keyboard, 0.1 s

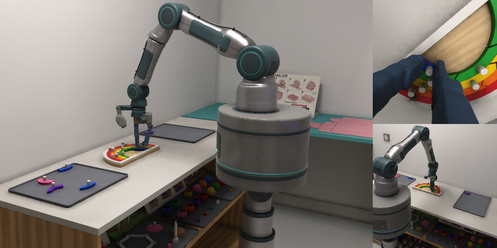R -207 527 1831, 1 100 -1, -99 1 -12, 18. Base. Camera 1332, 0 23 97, 100 -2 0

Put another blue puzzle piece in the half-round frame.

> a8 r11 s7 q2
